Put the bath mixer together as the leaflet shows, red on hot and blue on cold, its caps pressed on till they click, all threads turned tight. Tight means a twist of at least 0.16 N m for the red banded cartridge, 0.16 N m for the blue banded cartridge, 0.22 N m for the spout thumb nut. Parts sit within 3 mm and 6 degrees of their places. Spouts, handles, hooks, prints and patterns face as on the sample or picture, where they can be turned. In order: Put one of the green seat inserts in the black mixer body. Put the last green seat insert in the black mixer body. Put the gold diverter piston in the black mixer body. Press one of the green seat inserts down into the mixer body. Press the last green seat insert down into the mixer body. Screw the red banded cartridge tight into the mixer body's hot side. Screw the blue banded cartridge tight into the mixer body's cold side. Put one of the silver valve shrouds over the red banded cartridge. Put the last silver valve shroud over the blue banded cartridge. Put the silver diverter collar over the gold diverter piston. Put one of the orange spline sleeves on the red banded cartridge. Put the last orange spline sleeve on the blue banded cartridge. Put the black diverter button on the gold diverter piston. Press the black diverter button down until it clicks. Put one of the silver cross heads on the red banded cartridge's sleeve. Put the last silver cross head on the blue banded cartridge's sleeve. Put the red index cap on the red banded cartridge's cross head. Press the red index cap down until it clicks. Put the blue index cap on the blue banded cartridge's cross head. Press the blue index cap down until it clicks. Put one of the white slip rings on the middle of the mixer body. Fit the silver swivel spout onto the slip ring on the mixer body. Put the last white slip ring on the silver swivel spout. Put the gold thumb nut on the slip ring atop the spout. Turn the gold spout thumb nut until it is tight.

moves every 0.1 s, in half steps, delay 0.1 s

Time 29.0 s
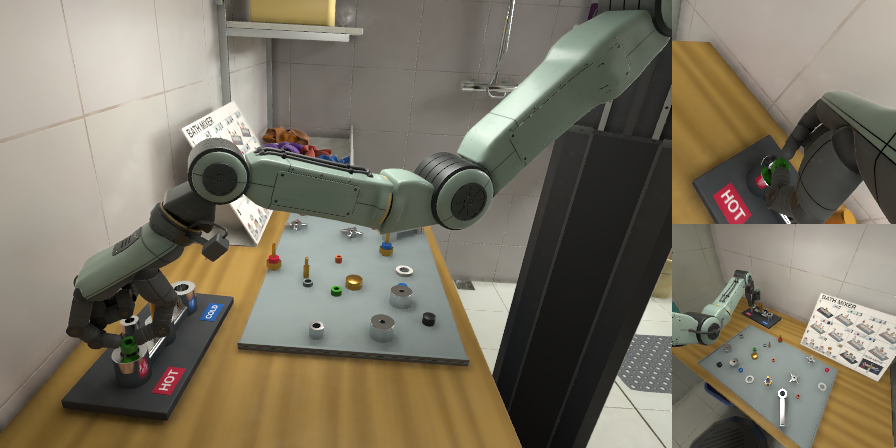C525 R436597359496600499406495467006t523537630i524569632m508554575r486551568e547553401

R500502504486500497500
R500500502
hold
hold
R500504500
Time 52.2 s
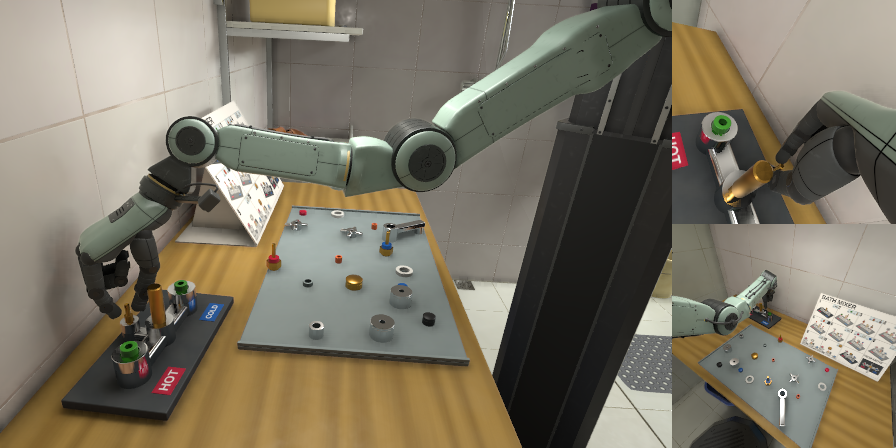C525 R427596379499600496416497445003t520540649i522572650m508552585r486549578e535543413

Rm500501502
R500484500t499498500i499503500
R500456498t500494500i499506500
R509434489502500500500t500493500i499507500
R525424470
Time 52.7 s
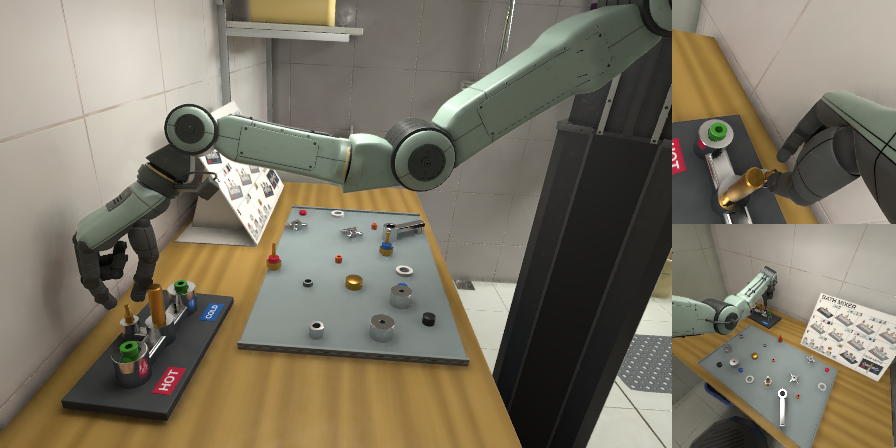C525 R427590379499600496416497446009t519536649i521576650m508552589r486549579e535542413

R543446448502500500500
R560488430504500498500
R560528432
R543550448502500498500
R525554472
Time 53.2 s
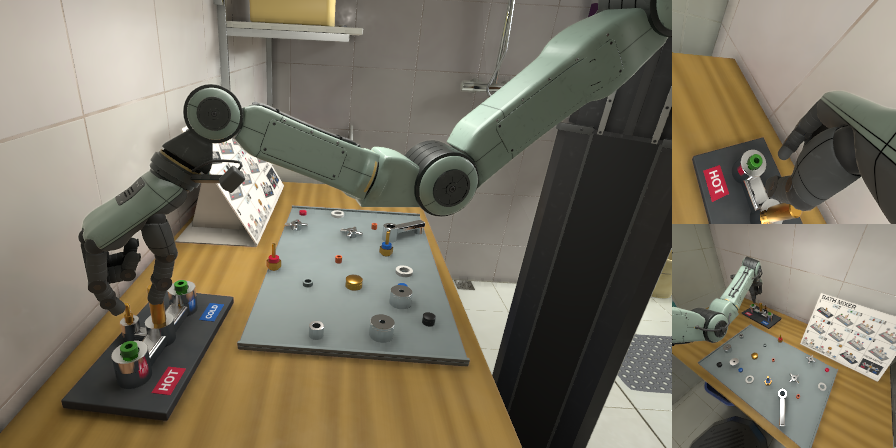C525 R440585364499600499416499446014t520533649i520579650m508552590r486549579e542550406

R511544489502500500500
R502532498
R500524500
R500520500
R502526500i500502500
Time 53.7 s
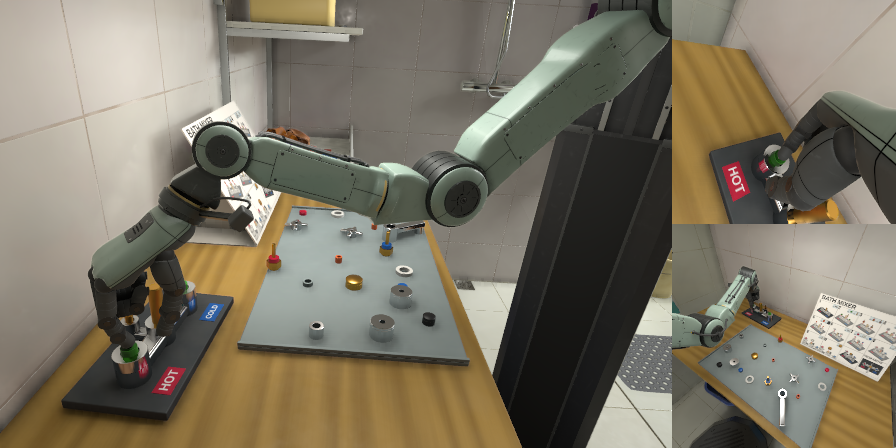C525 R441594362499600500416499446013t520533649i521578650m508552590r486549579e546553404

R502530500
R502530500i500503500
R502526500
R504528502i499506501
R506532501i499507502
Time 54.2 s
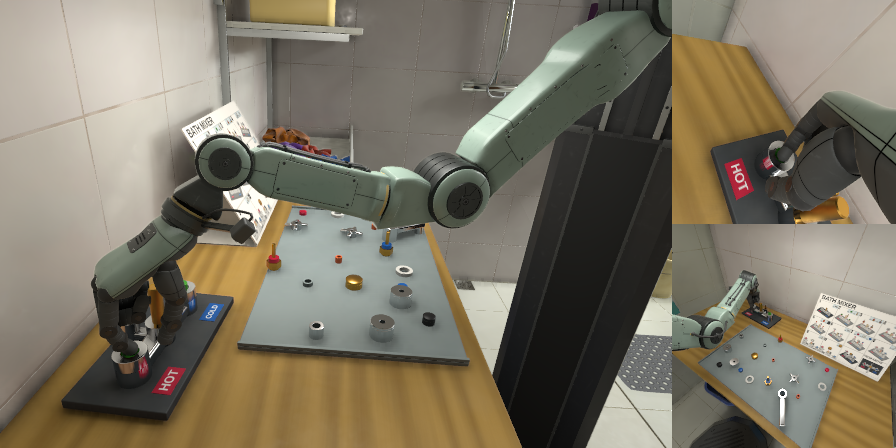C525 R441597362498600499416498446012t520533649i521576649m508552590r486549579e547554405

R506538501
R504542500i499508502
hold
R506532501i498509503
R506516501i498510503
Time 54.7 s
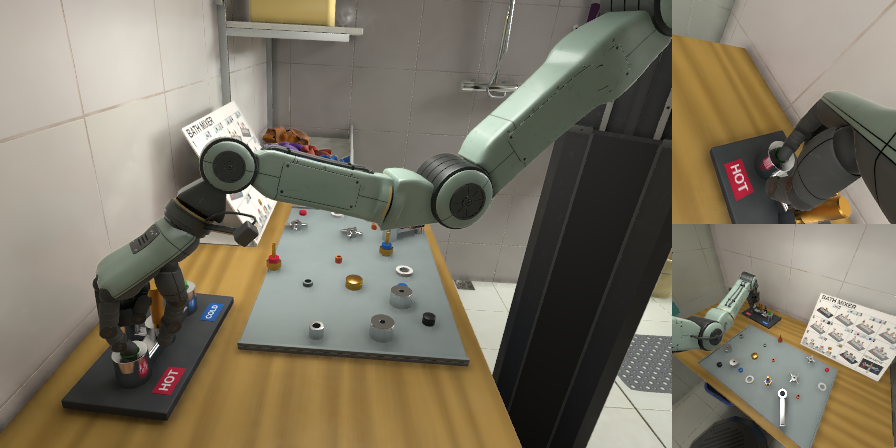C525 R441598362496600498416496446013t520533649i521576649m508552590r486549579e548555405

R504500500
R500486498
R496470496i499507501
R496458498
R500466500i501497499
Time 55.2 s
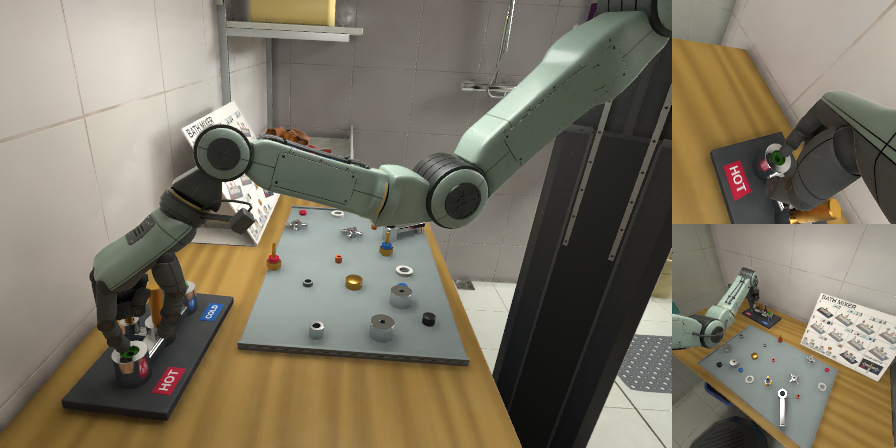C525 R442594362499600500416499446017t520533649i519585652m508552590r486549579e547554404

Ri501494499
R500498500
Ri500497499
hold
R500508500
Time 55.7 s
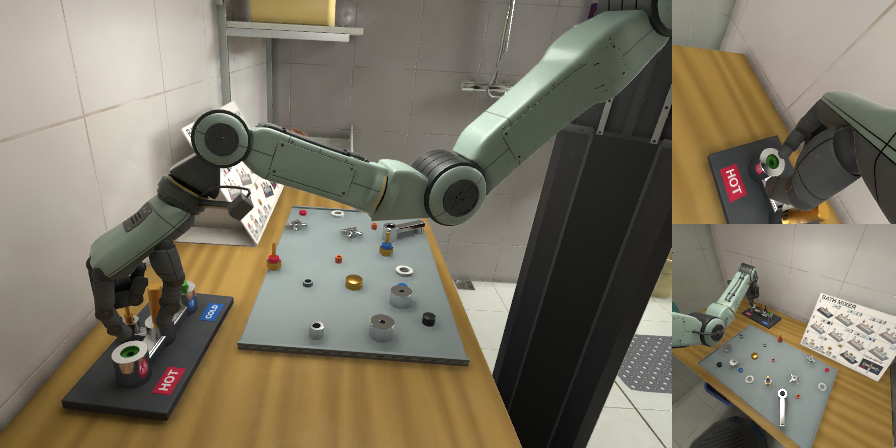C525 R442590362500600500416500446015t520532649i520580651m508552589r486549579e546553404

R500522498
R502528496
R502522496
R502518498
R502518498
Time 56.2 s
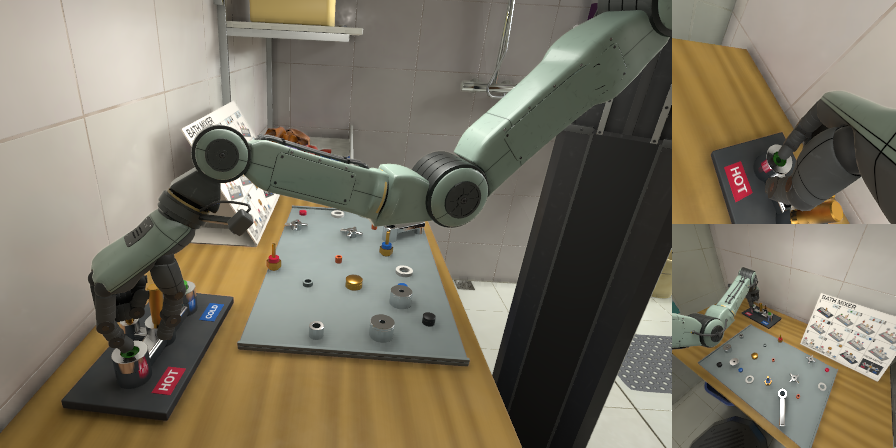C525 R442595361500600500416500446015t519532649i520580650m508552589r486549579e546553404

R502518500
R502520500
R502528502
R504536504
R506544503i499503502
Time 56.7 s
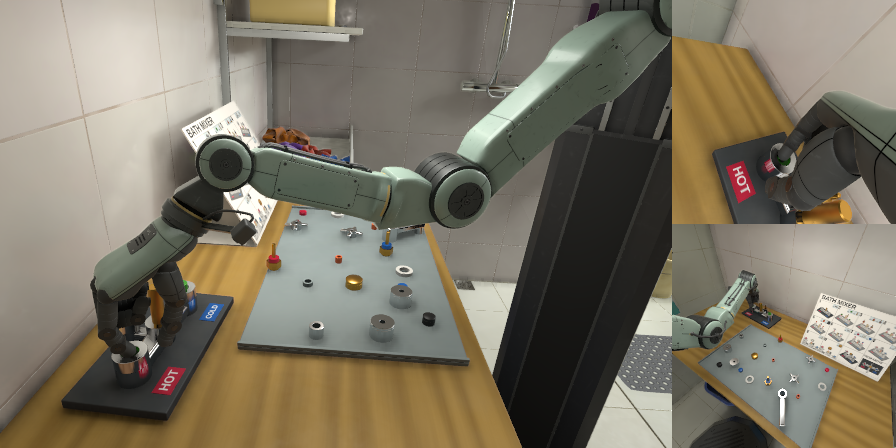C525 R442597361498600499416498446014t519532649i521578649m508552589r486549579e547554404

R506552503i499504502
R508556503
Ri499506502
R508546503i499507502
R506528503
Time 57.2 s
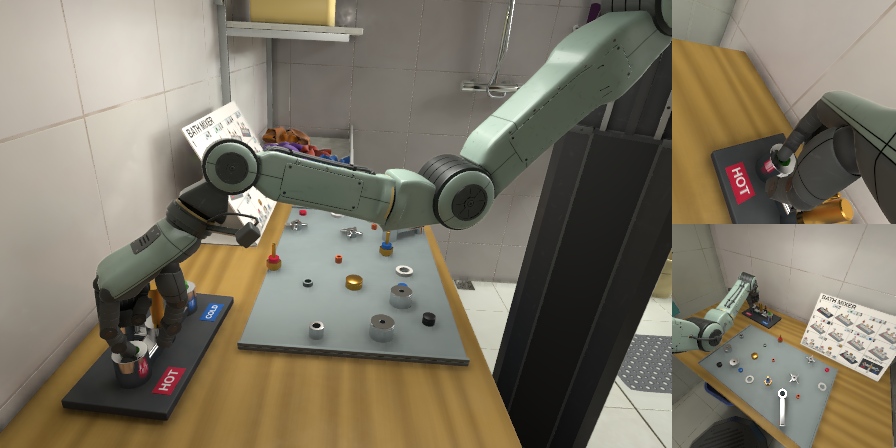C525 R441597361495600497416494446013t520533649i521576649m508552589r486549579e548555405

R504510502i499507502
R500492500
R498474500i499506501
R498458498
R500462498i500499499
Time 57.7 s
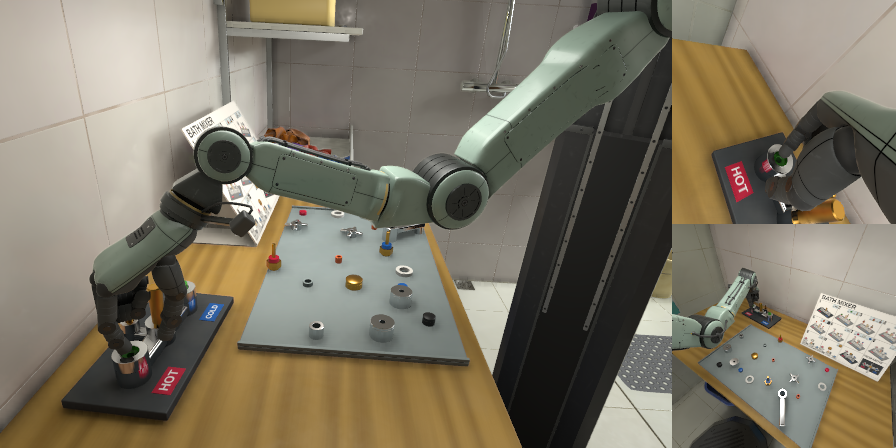C525 R442595361499600499416499446016t520533649i520583651m508552590r486549579e547554404

R500482500i501496499
hold
hold
Ri500499500
R500486500
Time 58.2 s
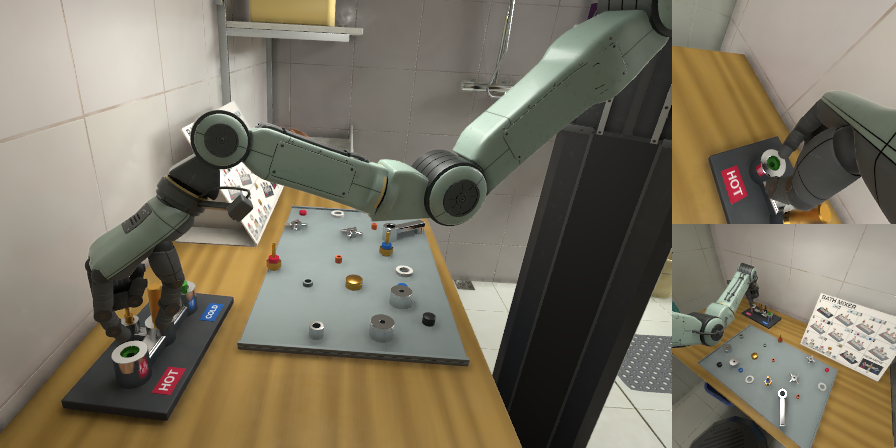C525 R442590361500600500416500446015t520532649i521581650m508552589r486549579e546553404

R500462502
R502448520
R505448550
R507460574
R508478588
